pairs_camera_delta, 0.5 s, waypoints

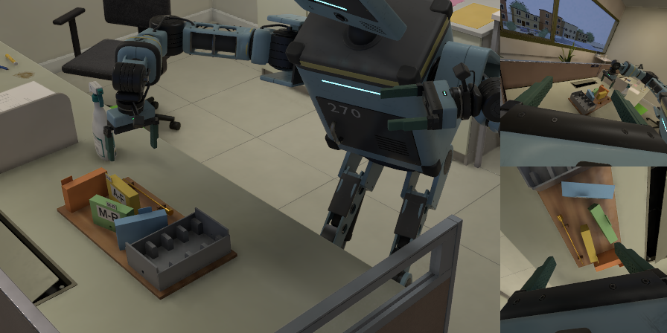R -301 -44 1880, -5 82 57, -83 28 -48, 110. L 280 -116 1463, -99 8 8, 2 -59 81, 110. Base. Camera 1164, -4 -85 -52

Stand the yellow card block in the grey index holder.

R: position x=-51 y=-9 z=+45 rotation rx=+12.8 ry=-6.3 rz=+3.2 | L: position x=+0 y=+0 z=+0 | base forward=+0 left=+0 turn_left=+0.0
